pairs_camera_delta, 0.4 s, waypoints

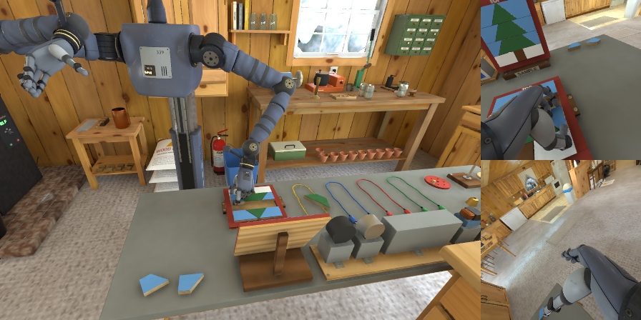R -444 -199 547, 59 77 -26, -77 44 -45, 96, tips 15 -12 123, 21 106 124, 4 106 125, -13 107 122, -28 104 102. L -34 159 912, -43 79 43, -19 -55 81, 25, tips 16 -20 107, 17 -74 108, 6 -45 63, -10 -43 56, -22 -42 51. Base. Camera 1428, 2 -86 -51

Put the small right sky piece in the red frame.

R: rotation rx=-0.1 ry=+0.0 rz=+0.0 thumb thumb_x=+0 thumb_y=+0 thumb_z=+0 | L: position x=-1 y=+0 z=+3 rotation rx=+0.0 ry=+0.0 rz=-0.1 grip=-15 thumb thumb_x=+0 thumb_y=-7 thumb_z=-2 index index_x=+1 index_y=+7 index_z=-2 middle middle_x=+0 middle_y=+0 middle_z=+0 ring ring_x=+0 ring_y=+0 ring_z=+0 little little_x=+0 little_y=+0 little_z=+0 | base forward=+0 left=+0 turn_left=+0.0
